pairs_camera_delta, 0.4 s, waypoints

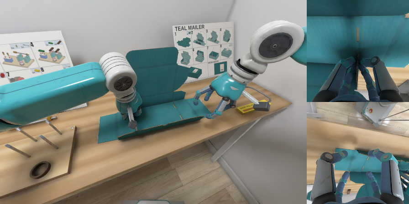R 188 15 377, -23 63 74, -94 -34 0, 67, tips 0 -40 123, 40 0 123, 0 40 123, -40 0 123. L -81 42 432, -1 50 87, -48 76 -44, 1, tips 0 8 120, 6 0 123, 0 -6 122, -9 0 122. Base. Head 1 43. Camera 1170, 0 -73 -68

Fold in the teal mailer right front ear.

R: position x=+0 y=+4 z=+9 rotation rx=-0.1 ry=+0.0 rz=+0.0 grip=+1 thumb thumb_x=+0 thumb_y=-1 thumb_z=+0 index index_x=+1 index_y=+0 index_z=+0 middle middle_x=+0 middle_y=+0 middle_z=+0 ring ring_x=-1 ring_y=+0 ring_z=+0 | L: position x=-1 y=+7 z=+9 rotation rx=-0.6 ry=+0.0 rz=+0.1 grip=-1 thumb thumb_x=+0 thumb_y=-5 thumb_z=-3 index index_x=-16 index_y=+0 index_z=-10 middle middle_x=+0 middle_y=+15 middle_z=-9 ring ring_x=+15 ring_y=+0 ring_z=-8 | base forward=+0 left=+0 turn_left=+0.0 | head pan=-0.1 tilt=+0.0
